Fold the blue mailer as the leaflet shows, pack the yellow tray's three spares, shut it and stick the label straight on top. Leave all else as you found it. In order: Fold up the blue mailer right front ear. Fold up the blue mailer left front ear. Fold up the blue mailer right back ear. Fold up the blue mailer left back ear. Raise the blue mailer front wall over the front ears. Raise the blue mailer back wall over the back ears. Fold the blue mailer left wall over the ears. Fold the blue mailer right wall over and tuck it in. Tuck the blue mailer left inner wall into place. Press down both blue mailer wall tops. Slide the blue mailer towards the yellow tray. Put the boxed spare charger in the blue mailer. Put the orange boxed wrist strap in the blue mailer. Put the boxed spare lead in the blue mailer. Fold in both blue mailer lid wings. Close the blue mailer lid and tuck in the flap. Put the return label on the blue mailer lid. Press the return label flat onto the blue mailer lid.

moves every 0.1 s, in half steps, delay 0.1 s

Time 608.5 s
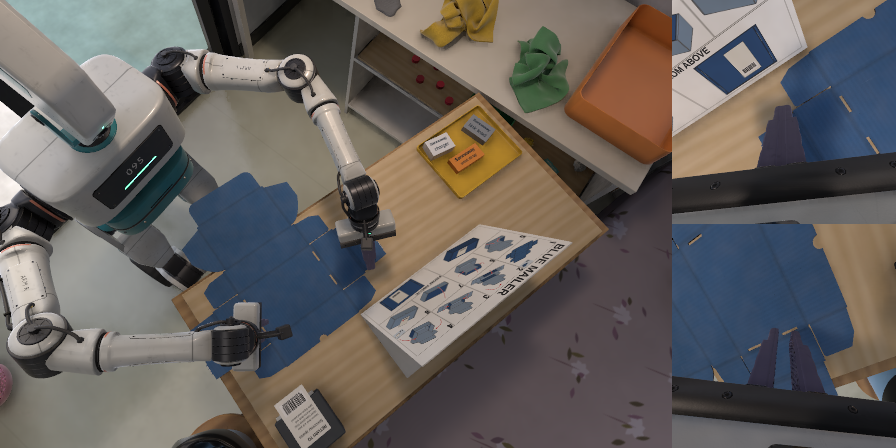C573 R475757261509598516493517402007e392686251 L539761300520591463405508469000e493699394

R558530463504596505500 L528508463490446506500e483498446
R553528464504590505500
R533516479504556502500 L503500499
hold
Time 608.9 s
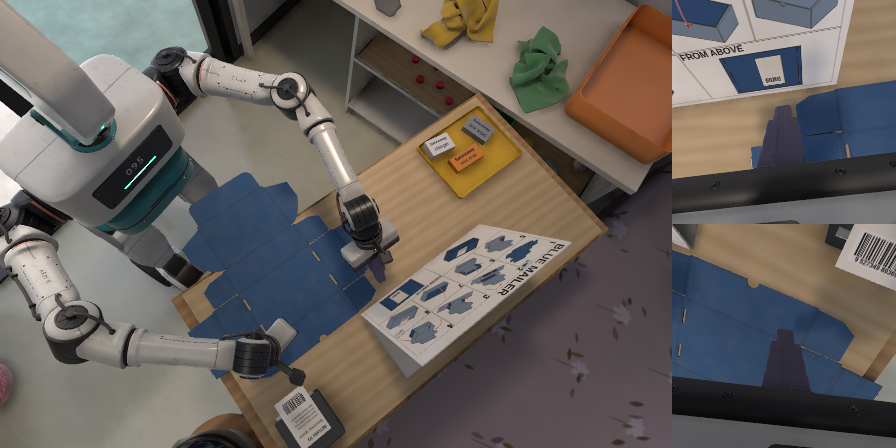C573 R485762254514598512436519425000e401690256 L544763293527590466420502440000e490699382

hold
L500500500500500500500
L500500500
hold
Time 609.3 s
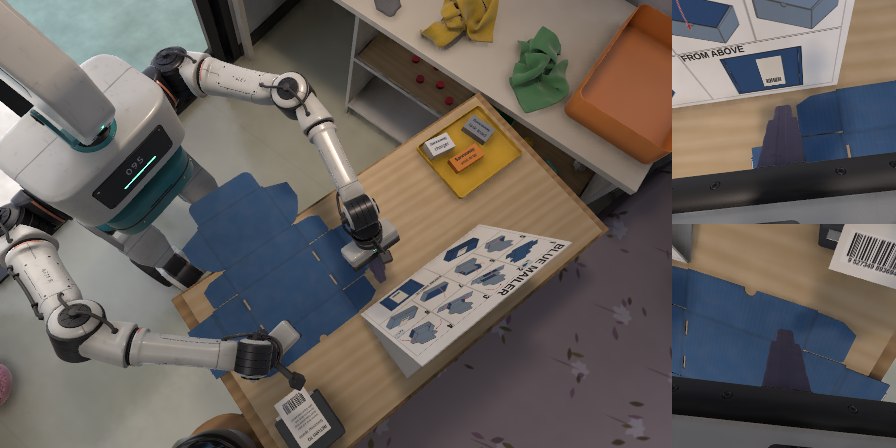C573 R487763253515598512430519431000e402691257 L545763293528590466420502440000e490699382

hold
hold
R498528499 L500508500
R498552499 L500516500
R498554499 L500522500
